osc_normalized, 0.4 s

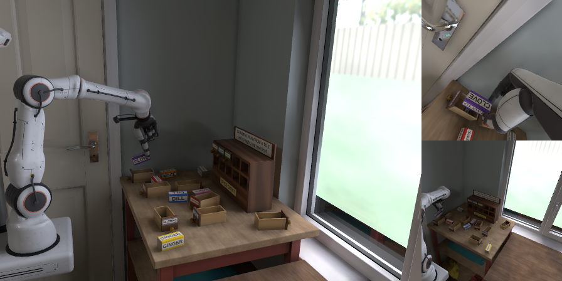R 533 309 145, 23 -2 -97, 10 100 0, 16, tips 22 41 177, 22 93 178, 9 64 89, -15 61 79, -31 59 73. Base. Camera 192 -1229 600, 39 89 -25, 92 -39 3

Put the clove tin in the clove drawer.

[0.004, 0.054, -0.114, -0.009, 0.011, 0.120, 0.99, 0.000, 0.000, 0.000, 0.000, 0.000, 0.000, 0.000, 0.000, 0.000, 0.000, 0.000, 0.000, 0.000, 0.000, 0.000, 0.000, 0.000, 0.000]
